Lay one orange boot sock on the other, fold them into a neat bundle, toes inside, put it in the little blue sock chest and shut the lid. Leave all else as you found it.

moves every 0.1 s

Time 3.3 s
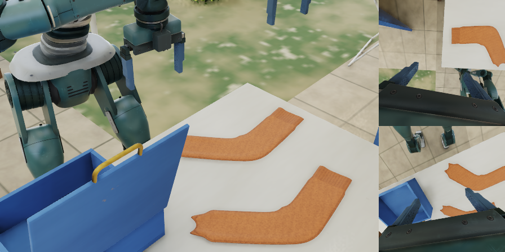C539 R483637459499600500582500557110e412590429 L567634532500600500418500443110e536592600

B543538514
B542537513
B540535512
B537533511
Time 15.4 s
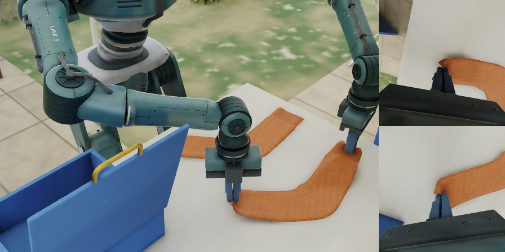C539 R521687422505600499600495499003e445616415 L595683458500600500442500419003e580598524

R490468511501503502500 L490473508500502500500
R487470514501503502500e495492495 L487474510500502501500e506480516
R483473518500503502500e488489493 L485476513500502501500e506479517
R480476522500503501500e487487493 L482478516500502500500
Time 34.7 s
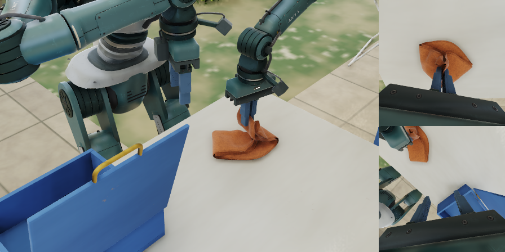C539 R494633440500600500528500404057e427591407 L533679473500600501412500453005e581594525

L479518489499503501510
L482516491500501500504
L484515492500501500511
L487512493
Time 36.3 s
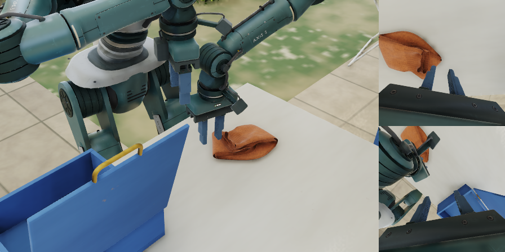C539 R493633440500600500528500404057e427591407 L512680462499600501411500454030e567599505

L523474511
L533480521e524482533
R501501501e501498500 L538485530500500500500e526484543
R505506504e507505501 L539488537e526487550
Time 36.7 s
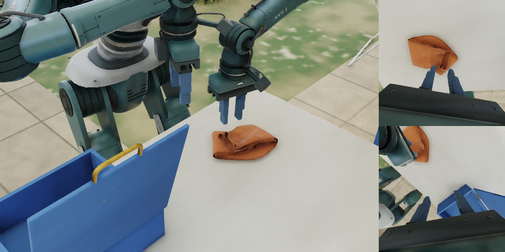C539 R494634440500600500528500404057e427590407 L526672472499600500411500454030e577592518

R510512509 L537490540e523489554
R519521516 L536490542
R526529523 L536489542
R530536528500501500500 L536490542
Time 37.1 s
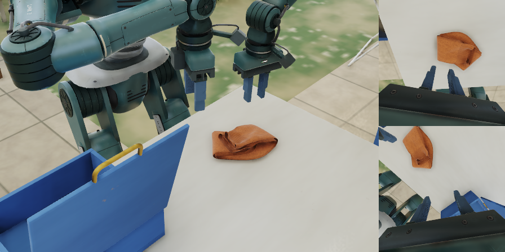C539 R502643448500600500528500404057e436595409 L542667489500600500411500454030e586589542

R532537529 L536490541
R532538529 L535490541500500500500
R532537529500500500500 L536490541
R533538529 L536490540
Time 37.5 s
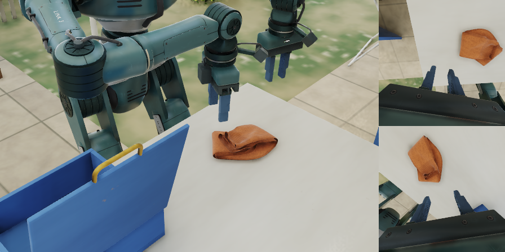C539 R516659460499600500527500404057e453603415 L558663506500600500411500454030e586589570

R533538529 L536490540
R532537528500501499500 L535490538
R529533526 L533491535
R522525519 L525493527
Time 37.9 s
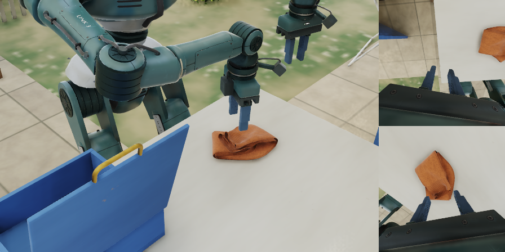C539 R529674471499600500526500404057e467611425 L572659522499600500411500454030e577593594

R515517513 L517495518
R507509505 L508498509
R502503502
hold
hold
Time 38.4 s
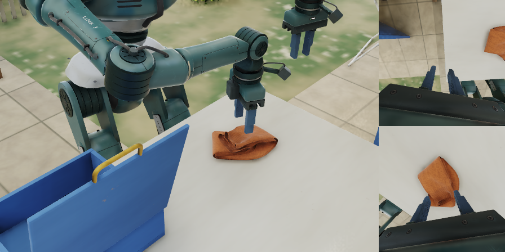C539 R531677473500600500526500404057e471614429 L575658525500600501411500454030e574594600

R500507500 L500500500
R500520500
R500528501
R500528502
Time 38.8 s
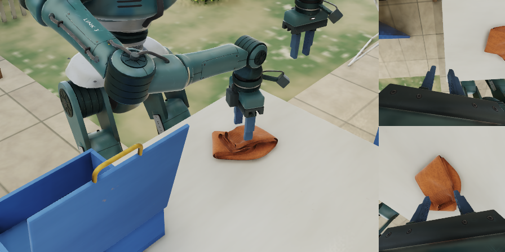C539 R531684473500600500526500404057e470617430 L575658525500600501411500454030e574594599

R500523501
R499518501
R500512500
R500508500
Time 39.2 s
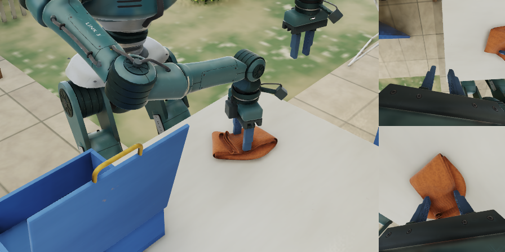C539 R531692474500600500526500404057e470621432 L575658525500600501411500454030e574594599

R500506500
R499505500
R499504500
hold
R499504500
hold
R499505500
hold
R499504500
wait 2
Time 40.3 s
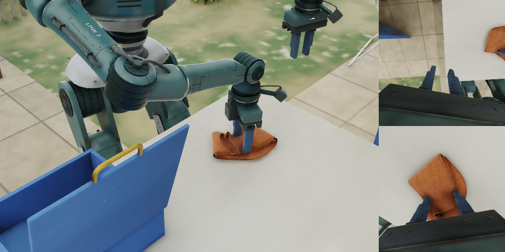C539 R531693474500600500526500404057e470621432 L575658525500600501411500454030e574594599

hold
R499504500500500501494
hold
R500505499500500500494
hold
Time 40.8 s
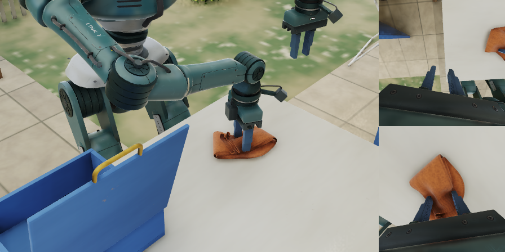C539 R532693474500600500527500404047e470621432 L575658525500600501411500454030e574594599

R499504499500500500494
hold
R499505499500501501494
hold
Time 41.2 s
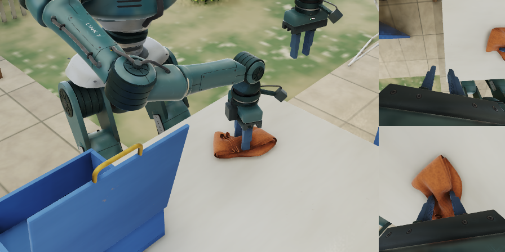C539 R532693474500600500526500404037e470622432 L575658525500600501411500454030e574594599

R499504499500500501494
hold
R499505499499500500494
hold
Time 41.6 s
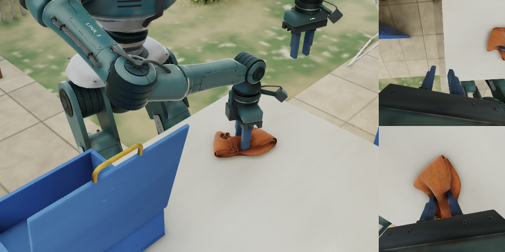C539 R532693474500600500526500404028e470621432 L575658525500600501411500454030e574594599

R499504500500500500494
hold
R499505499500500501494
hold
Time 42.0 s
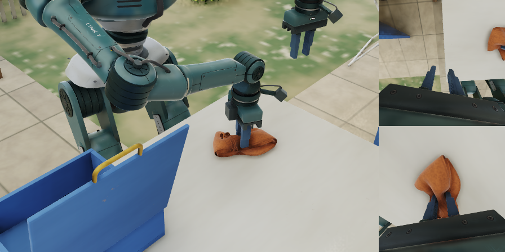C539 R532693474500600500526500404020e470621432 L575658525500600501411500454030e574594599

R499505499500500501494
hold
R499504499500500500494
hold
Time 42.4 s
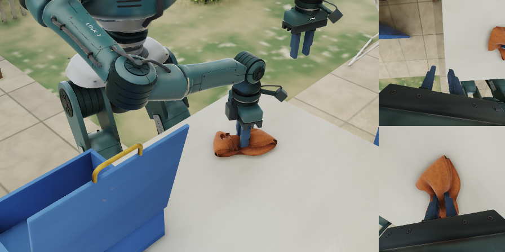C539 R532693474500600500527500404015e470621432 L575658525500600501411500454030e574594599

R499505499
hold
R499505499500501501495
hold
R499505499500500501504
hold
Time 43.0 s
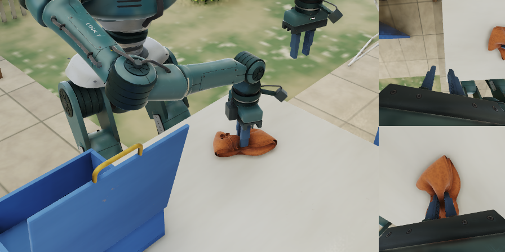C539 R532693474500600500526500404014e470621432 L575658525500600501411500454030e574594599

hold
R500498499
R499494499
R499486499500500500504
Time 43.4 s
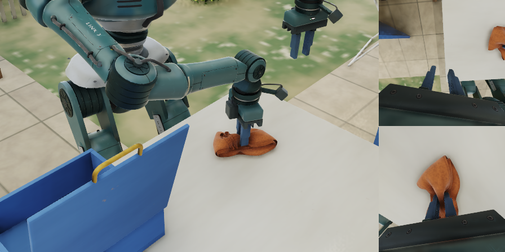C539 R532691474500600500526500404013e471621432 L575658525500600501411500454030e574594599

R499475498500499500500
R500464496500496500500
R500457494500494500500
R500453492500492500500
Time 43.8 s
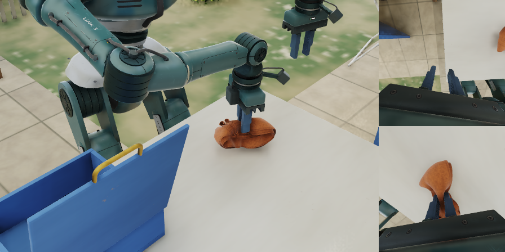C539 R531678472500600500531500405013e470614429 L575658525500600501411500454030e574594599

R500451490500491500500
R500452485500491501500
R500454479500491501500
R500459471500490500500
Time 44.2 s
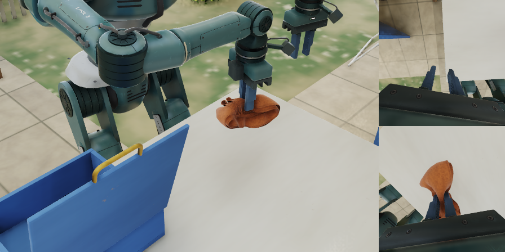C539 R531658466500600500543500410013e468603424 L575658525500600501411500454030e574594599

R499464466500490500500
R499470461500491500500
R500476457499491500500
R500485455499491500500
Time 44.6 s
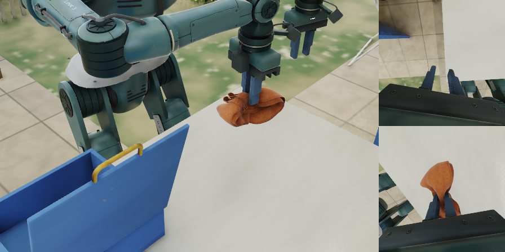C539 R531645450500600500555500416013e462595419 L575658525500600501411500454030e574594599

R499491456500491500500
R499495465500493500500
R500497477499496500500
R500498489499498500500
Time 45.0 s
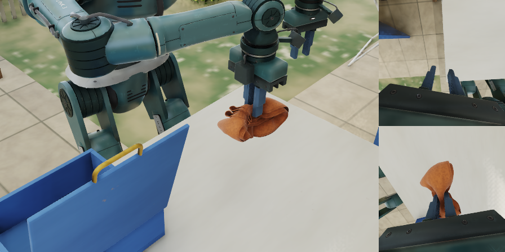C539 R530642436500600500563500422013e458594417 L575658525500600501411500454030e574594599

hold
hold
hold
hold
B499497500
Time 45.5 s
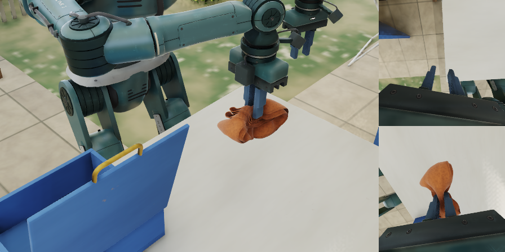C539 R530642435500600500563500422013e457594416 L575658525500600501411500454030e574594599

B498494501
B497491501
B496488502
B495484502
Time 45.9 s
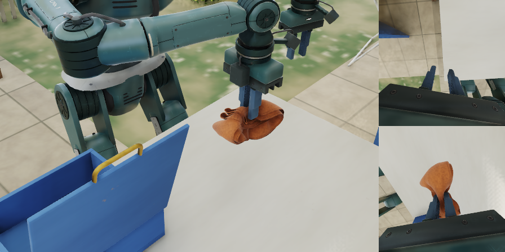C539 R527642434500600500563500423013e454594415 L572658524500600501411500454030e570594599

B494481502
B493478502
B492476503
B491473504
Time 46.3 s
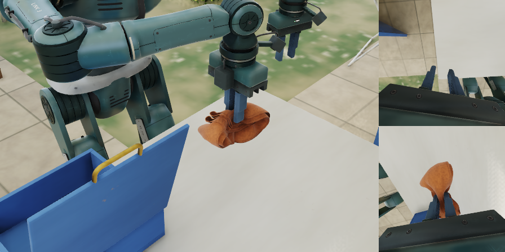C539 R519642431500600500564500423013e446594412 L563658522500600501412500453030e561594596

B490471504
B489469504
B489467504
B489464504
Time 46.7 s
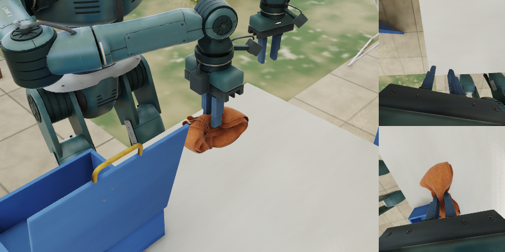C539 R508642427500600500565500424013e435594407 L550658519500600501412500452030e548594593

B488463505
B487462505
R500500500 B487461505
B487460505
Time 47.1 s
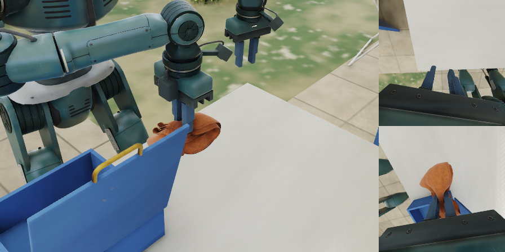C539 R493642422500600499566500425012e421594401 L535658514500600501413500451030e531594588

B487459505
B486458505
B486459505
B487459505
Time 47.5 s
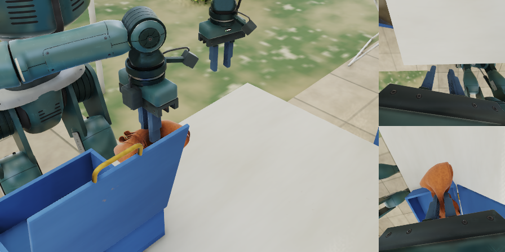C539 R478642416500600500567500426012e406594394 L518658509500600501413500450030e513594583

B487460505
B487460505
B487461505
B488463505
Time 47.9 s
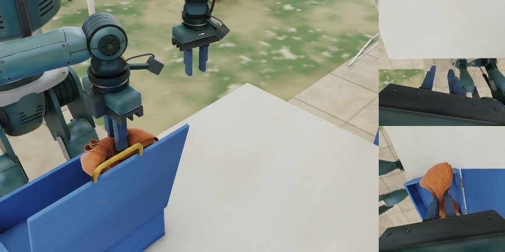C539 R463642410500600500568500427012e392594387 L502658503500600501414500449030e496594577

B489465505
B489467504
B489468504
B490470504
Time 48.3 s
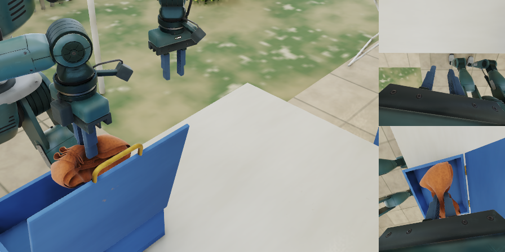C539 R451642405500600500569500428012e379594381 L488658499500600501415500448030e481594572

B491473503
B492476503
B493478503
B494481503
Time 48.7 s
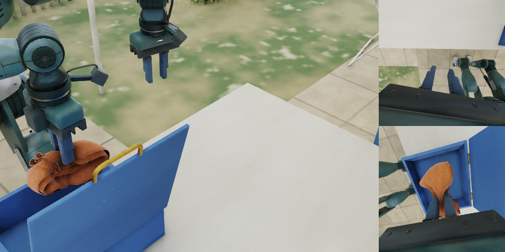C539 R441642401500600500570500428012e370594376 L478658495500600501415500447030e471594569

B495484502
B496488501
B497491501
B498494501
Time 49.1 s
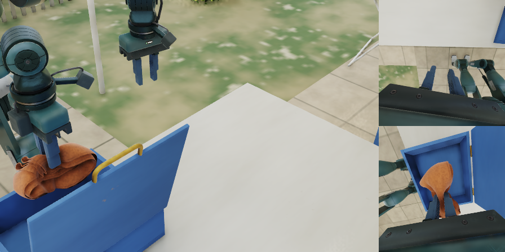C539 R437642399500600500570500429012e366594374 L473658493500600501416500446030e465594567

hold
hold
hold
R501507501
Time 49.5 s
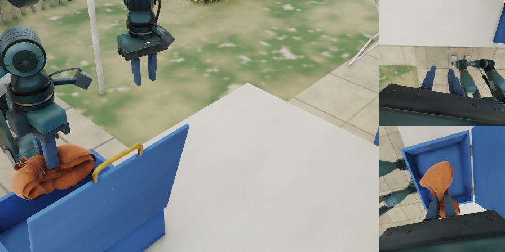C539 R436642398500600500570500429012e365594374 L472658493500600501416500446030e464594567

R502515503
R505527505
R507535506
R505541505
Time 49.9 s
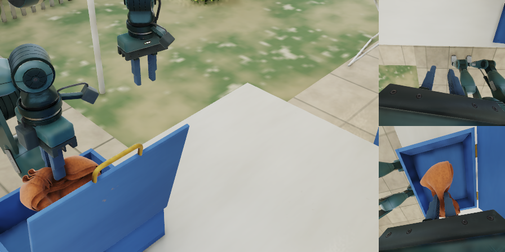C539 R438652400500600500570500429012e367599375 L472658493500600501416500446030e464594567

R504541504
R502540502
R501539500
R500538500
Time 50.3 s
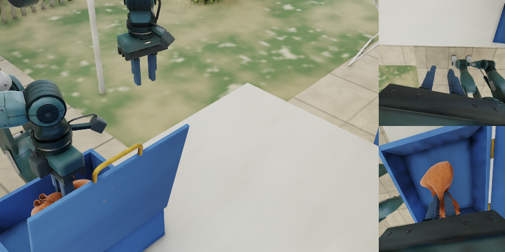C539 R439669401500600500570500429012e368607377 L472658493500600501416500446030e464594567

R500536500
R500531500
R500526500
R500521500
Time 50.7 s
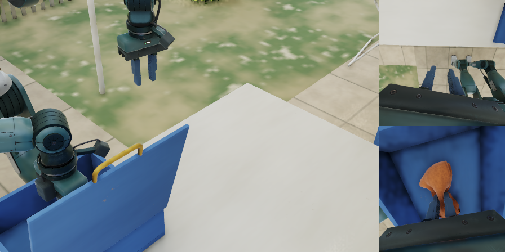C539 R439682401500600500570500429012e368613379 L472658493500600501416500446030e464594567

R500516500
R500511500
R500508500
hold
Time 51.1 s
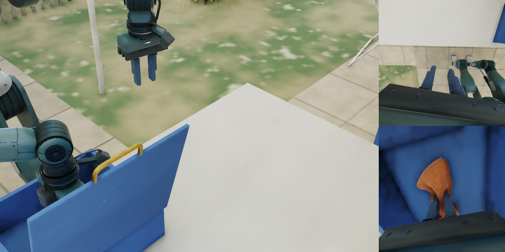C539 R439688401500600500570500429012e368616380 L472658493500600501416500446030e464594567

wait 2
R500501500
R500502500
R500503500
hold
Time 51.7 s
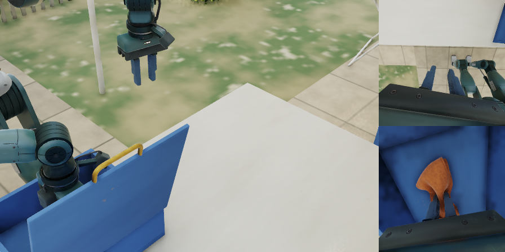C539 R439688401500600499570500429012e368616380 L472658493500600501416500446030e464594567

hold
R500503500
hold
hold
R500502501
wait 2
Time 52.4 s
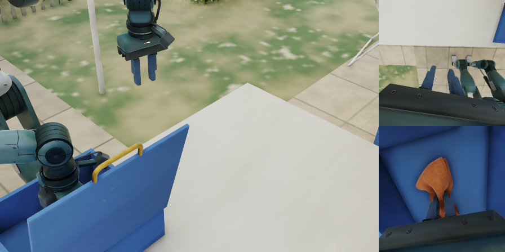C539 R439689401500600499570499429012e368616380 L472658493500600501416500446030e464594567

R500500500500500500540
R500500500500500500540
R500501500500500500540
R500501500500500500540
R500501500500500500540
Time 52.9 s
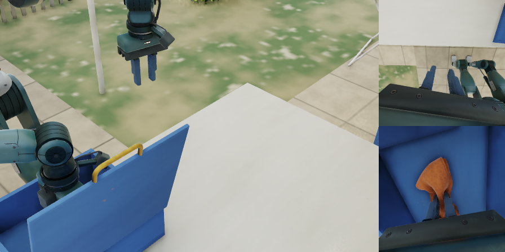C539 R439688401500600499570499429012e368616380 L472658493500600501416500446030e464594567

R500501500500500500540
R500501500500500500540
R500501500500500500536
hold
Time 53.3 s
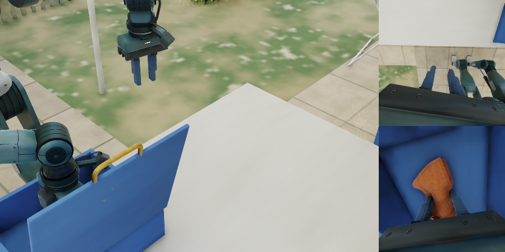C539 R439689401500600499570499429048e368616380 L472658493500600501416500446030e464594567

hold
hold
hold
R500498500
